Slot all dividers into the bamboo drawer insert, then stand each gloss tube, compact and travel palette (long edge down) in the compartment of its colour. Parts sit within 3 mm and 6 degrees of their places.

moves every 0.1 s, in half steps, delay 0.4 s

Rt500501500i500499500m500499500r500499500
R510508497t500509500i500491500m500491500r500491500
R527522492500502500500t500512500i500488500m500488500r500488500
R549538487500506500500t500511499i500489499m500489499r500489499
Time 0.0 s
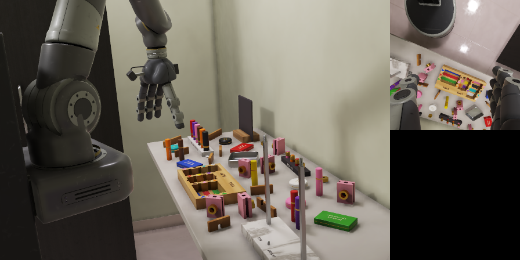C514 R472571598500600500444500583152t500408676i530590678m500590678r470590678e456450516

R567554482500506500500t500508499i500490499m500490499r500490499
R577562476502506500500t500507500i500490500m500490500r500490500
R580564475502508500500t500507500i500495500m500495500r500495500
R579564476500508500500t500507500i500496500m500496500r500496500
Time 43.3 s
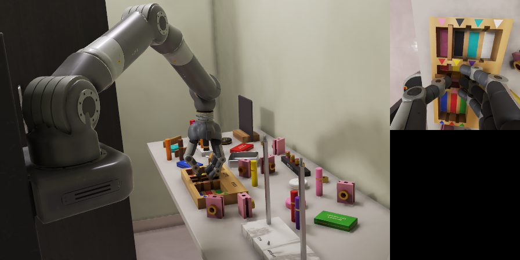C514 R499628636492600499598509520015t500480675i530518678m500518678r470518678e469503564

R459490412
R457494409
R457498409
R457498409
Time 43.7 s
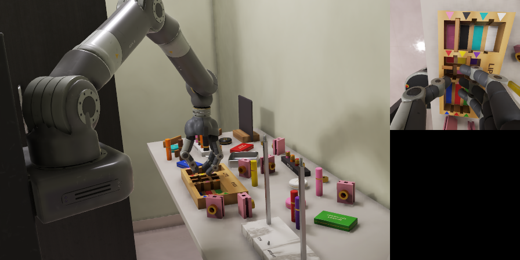C514 R495623628492600499598508520016t500479675i530518678m500519678r470519678e467495561

R459496410
R459496410
R457496409
R457496409
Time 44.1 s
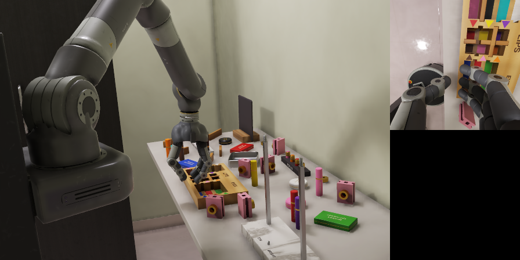C514 R486622608492600499598508520016t500479675i530518678m500519678r470519678e464480552

R459500410
R463506418
R475518444
R487528475
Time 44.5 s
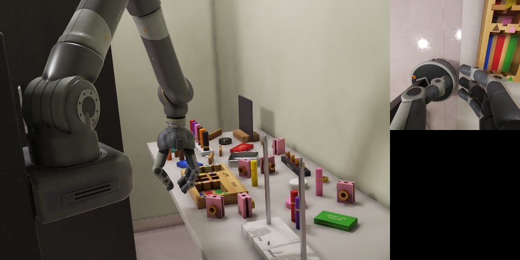C514 R476621588492600499598508520016t500479675i530518678m500519678r470519678e461469543

R494522492
hold
hold
hold
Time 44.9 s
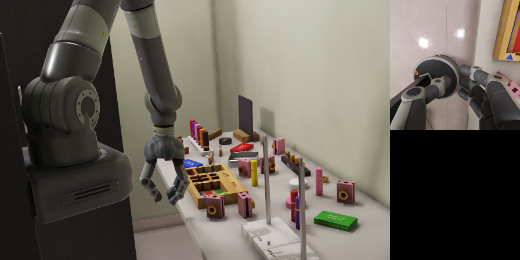C514 R469624573492600499598508520016t500479676i530518678m500519678r470519678e460464538

hold
B500500505
B500500513
B500500522
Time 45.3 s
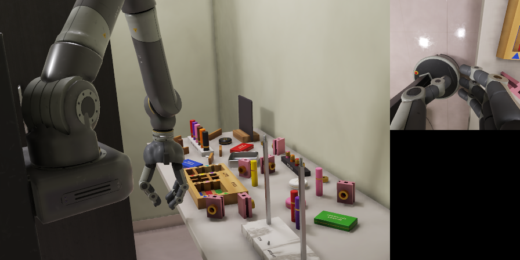C514 R469626572492600499598508520016t500479676i530518678m500519678r470519678e460465539

B500500530
B500500538
R498500500 B500500546
B500500553
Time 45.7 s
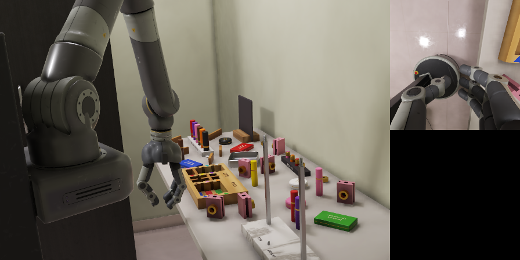C514 R466626573492600498597509523016t500479676i530518678m500519678r470519678e459465540

B500500559
B500500565
R500500500 B500500570
B500500574
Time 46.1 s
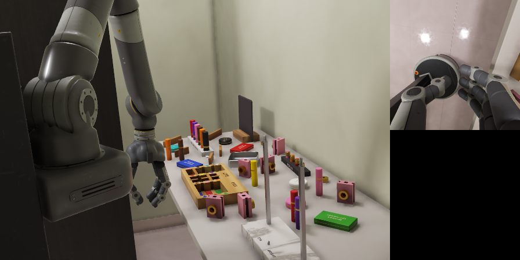C514 R453626578492600497593509535016t500479676i530518678m500519678r470519678e451465544

R498500500 B500500576
B500500578
B500500579
B500500579
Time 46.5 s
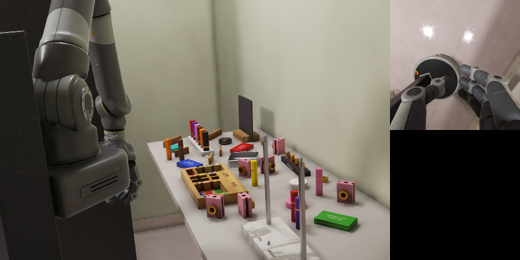C514 R430626583493600496584509553016t500479676i530518678m500519678r470519678e436465548

B500500579
B500500577
B500500573
B500500569
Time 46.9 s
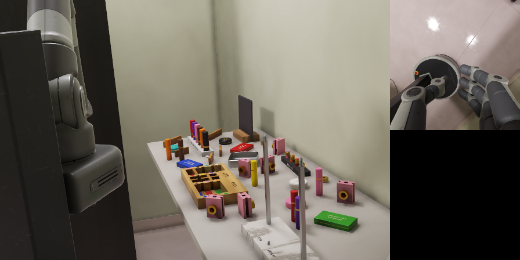C514 R402626582494600494569509572016t500479676i530518678m500519678r470519678e417465550

B500500565
B500500560
B500500553
B500500546
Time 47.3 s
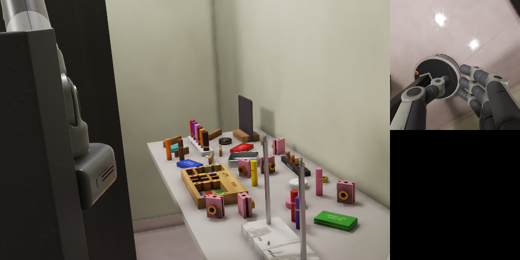C514 R377626574496600493550508586016t500479676i530518678m500519678r470519678e398465546

R502500502 B500500538
B500500530
B500500521
B500500513
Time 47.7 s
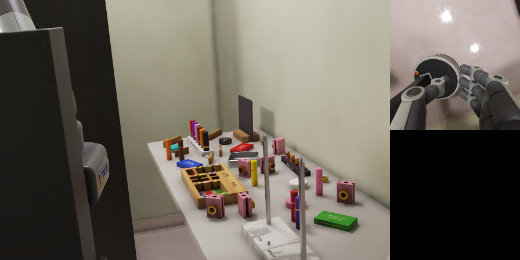C514 R359626564497600492534508594016t500479676i530518678m500519678r470519678e384465541

R502498500
B505500500
B512500499
R500502504 B520500499
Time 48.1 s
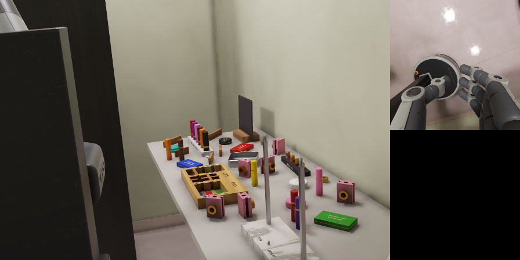C514 R352626560498600492526508596016t500479676i530518678m500519678r470519678e378465537

B527500499
B534500500
B541500500
B547500499
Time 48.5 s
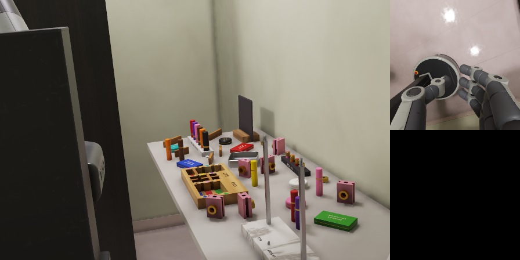C514 R351626562497600492525508596016t500479676i530518678m500519678r470519678e377465539

B553500499
B557500499
B561500500
B564500499
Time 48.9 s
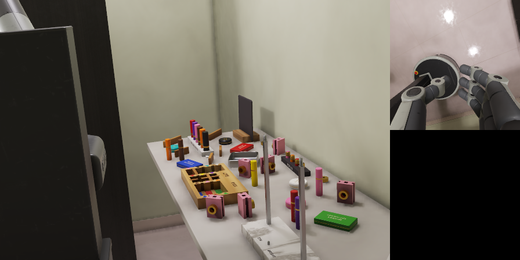C514 R349626579497600492525508596016t500479676i530518678m500519678r470519678e375465554

B567500499
B569500499
B569500499
B569500499
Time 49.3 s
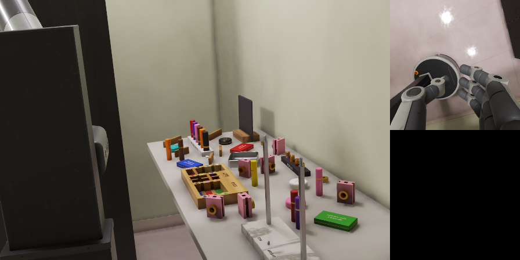C514 R346626605497600492526508596016t500479676i530518678m500519678r470519678e372465579

B567500500
B566500500
B563500499
B559500499
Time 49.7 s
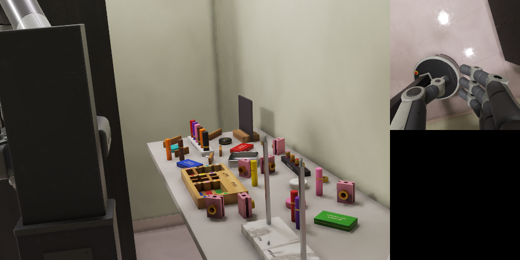C514 R342626636497600492526509596016t500479676i530518678m500519678r470519678e368465609

B554500499
B549500499
B543500500
B537500500
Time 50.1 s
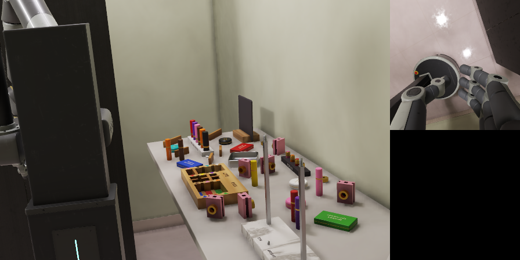C514 R339626665497600492526509596016t500479676i530518678m500519678r470519678e365465639

B530500500
B523500500
B515500500
B508500500
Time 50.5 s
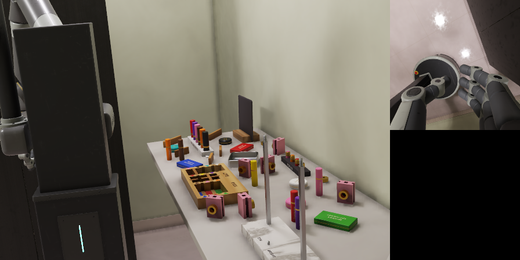C514 R336626686497600492526509596016t500479676i530518678m500519678r470519678e362465661

B502500496
B499500488
B499500477
B500500465
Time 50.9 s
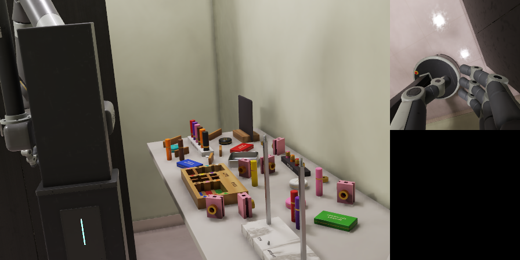C514 R335626695497600492526509596016t500479676i530518678m500519678r470519678e361465672

R502500502 B500500455
B500500446
B500500439
R502500500 B500500433
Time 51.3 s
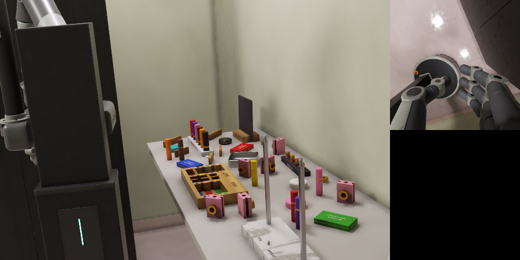C514 R338626697497600492530508595016t500479676i530518678m500519678r470519678e363465674

B500500428
B500500425
B500500424
B500500426
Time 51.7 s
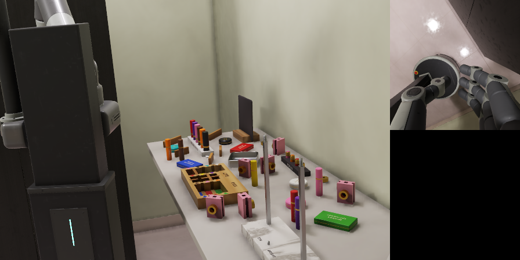C514 R354626707496600493545508589016t500479676i530518678m500519678r470519678e375465679

B500500428
B500500433
B500500440
B500500447
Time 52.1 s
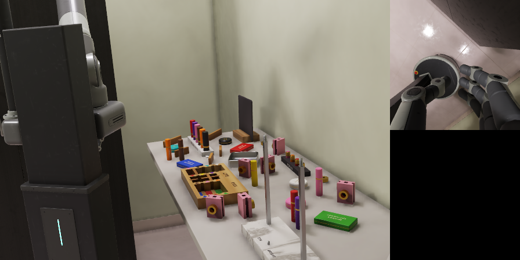C514 R382626716494600494566509575016t500479676i530518678m500519678r470519678e392465684

B500500456
B500500466
R498500500 B500500477
B500500489
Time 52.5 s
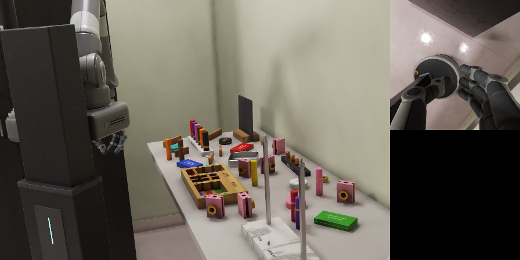C514 R404626718493600495580509560016t500479676i530518678m500519678r470519678e409465685

R498500500
hold
hold
R502500502500502500500t500499500i500502500m500501500r500501500
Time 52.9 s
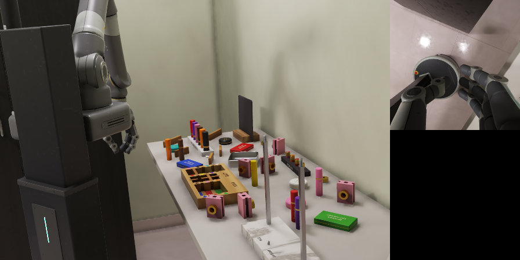C514 R415626718492600496585509552016t500479676i530518678m500519678r470519678e418465684

R509500513500508500500t500498500i500503500m500502500r500502500
R520498527500516498500
R536498544502524496500
R545498559502532496500
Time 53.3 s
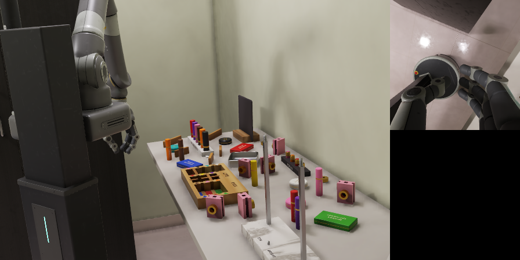C514 R415626718493600496585509552016t500479676i530518678m500519678r470519678e418465684

R548498565502536496500
R548498565500538496500
R548498563500538496500
R550498563502536494500
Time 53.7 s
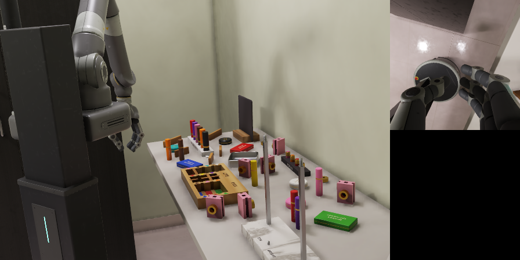C514 R421626725494600498592507538020t500477676i530521678m500521678r470521678e418467685

R550498565502536494500
R548498565500538494500
R550498565500538494500
R550498567500536496500
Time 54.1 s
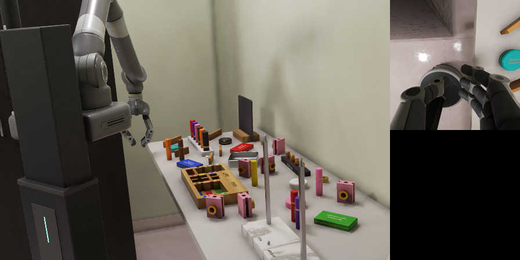C514 R432625740496600499599504510020t500477676i530521678m500521678r470521678e417472690

R548498565500536496500
R548500565500536494500
R548498565498536494500
R550498565498536496500
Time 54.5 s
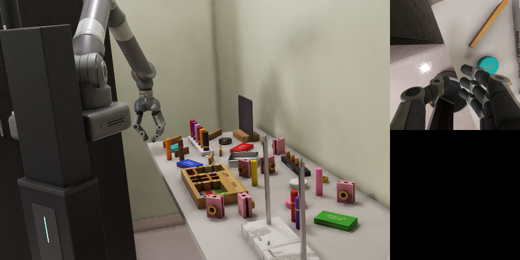C514 R443625755500600500598500481020t500477676i530521678m500521678r470521678e415479696

R550500565498536496500
R547504561498534496500
R532520542500524496500
R517532523502512498500
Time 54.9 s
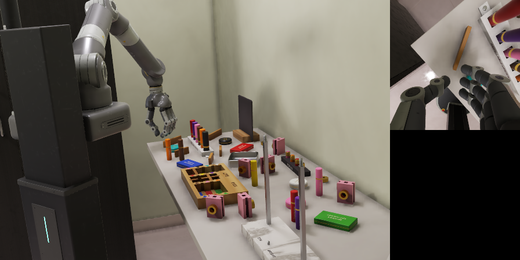C514 R454624769503600497589496454020t500477676i530521678m500521678r470521678e415490704

R504522508
R502506502
hold
hold
